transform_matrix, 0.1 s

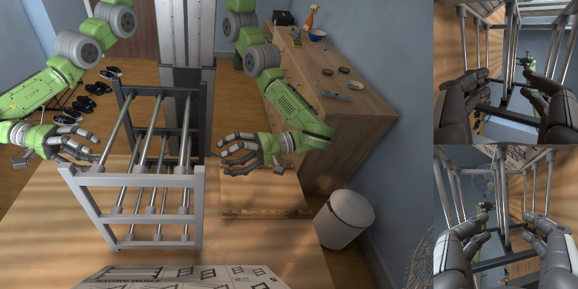R 553 -202 206, 14 96 -26, -4 -26 -97, 53, tips 18 -35 147, 18 35 147, -18 35 147, -18 -35 147. L 552 150 205, 13 -96 -26, 4 -26 96, 54, tips 18 35 146, 18 -35 146, -18 -35 146, -18 34 146. Base. Camera 964 91 666, -71 6 -70, 2 100 6
right matrix: 0.990 -0.040 0.137 0.553 -0.143 -0.256 0.956 -0.202 -0.003 -0.966 -0.259 0.206; gripper: 0.053; thumb: 0.018 -0.035 0.147; index: 0.018 0.035 0.147; middle: -0.018 0.035 0.147; ring: -0.018 -0.035 0.147
left matrix: 0.990 0.041 0.132 0.552 0.138 -0.262 -0.955 0.150 -0.004 0.964 -0.265 0.205; gripper: 0.054; thumb: 0.018 0.035 0.146; index: 0.018 -0.035 0.146; middle: -0.018 -0.035 0.146; ring: -0.018 0.034 0.146
base: 0.000 0.000 0.000

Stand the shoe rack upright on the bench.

right matrix: 0.984 -0.045 0.172 0.546 -0.177 -0.250 0.952 -0.216 0.000 -0.967 -0.254 0.210; gripper: 0.054
left matrix: 0.985 0.052 0.162 0.546 0.170 -0.259 -0.951 0.163 -0.008 0.965 -0.264 0.210; ring: -0.018 0.035 0.146
